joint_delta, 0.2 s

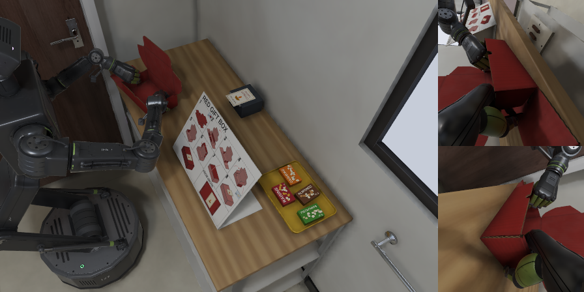R joints 68 12 -89 79 67 -34 -45, 534 114 19, 55 11 -83, -21 98 0, 6, tips 14 36 123, 21 57 124, 4 57 124, -13 58 121, -28 58 109. L joints -3 29 15 112 59 -65 -90, 474 336 29, 67 22 -71, -31 95 0, 0, tips 15 -41 124, 17 -52 124, 7 -45 63, -10 -43 56, -22 -42 51. Torso joints 394. Base. Camera 234 -984 1188, 29 54 -79, 90 -44 3

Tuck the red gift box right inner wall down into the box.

R497494498479527505468494t505525490i499491497m500494497r501497499l500498499 L497498499496499505492500t509471486i505523488m500500501r500500500l500500500 B500500500
